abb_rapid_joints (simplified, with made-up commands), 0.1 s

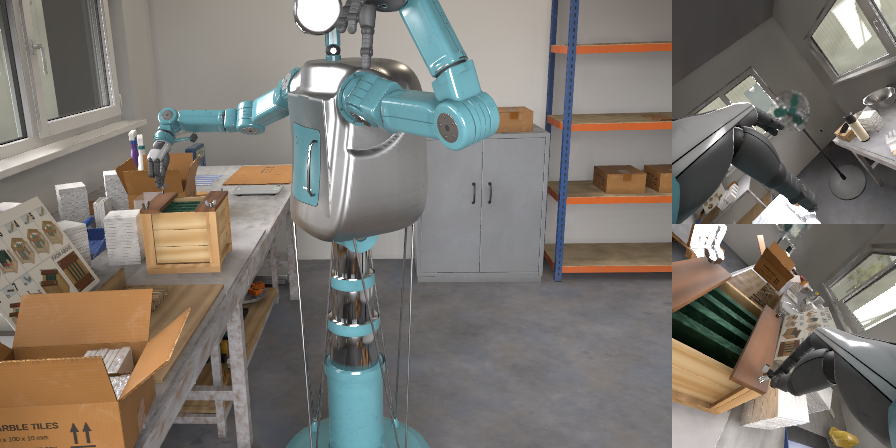R joints 29 65 -10 55 104 -83 -84, 428 -557 233, 10 6 -99, 59 80 10, 0, tips 16 41 125, 17 54 126, 6 45 63. L joints -48 77 127 127 64 -115 38, 215 563 652, 40 32 -86, -57 -64 -51, 96, tips 15 12 123, 21 -106 124, 4 -106 125. Torso joints 427. Base. Camera 653 1566 666, -35 -90 -27, -93 37 -3
T_ROB_R: MoveAbsJ [29.4,65.1,-10.4,55.5,103.8,-82.6,-83.8], v10, fine, tool0;
T_ROB_R: g_MoveTo 0.0;
T_ROB_R: Set_thumb [15.9,40.8,124.8];
T_ROB_R: Set_index [16.9,53.9,126.2];
T_ROB_R: Set_middle [6.4,44.9,62.9];
T_ROB_L: MoveAbsJ [-47.5,77.0,127.5,126.6,64.3,-115.2,38.3], v10, fine, tool0;
T_ROB_L: g_MoveTo 96.0;
T_ROB_L: Set_thumb [15.2,12.0,123.1];
T_ROB_L: Set_index [21.2,-105.7,124.2];
T_ROB_L: Set_middle [4.1,-106.2,125.3];
Set_torso [427.5];
Set_base [0.0,0.0,0.0];

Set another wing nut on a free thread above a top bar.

T_ROB_R: MoveAbsJ [29.4,64.8,-10.5,55.0,103.7,-82.5,-84.2], v40, fine, tool0;
T_ROB_R: Set_thumb [18.2,49.9,121.8];
T_ROB_R: Set_index [17.4,44.0,123.0];
T_ROB_R: Set_middle [6.4,45.0,63.0];
T_ROB_L: Set_thumb [15.1,11.9,123.1];
Set_base [0.1,0.2,0.0];
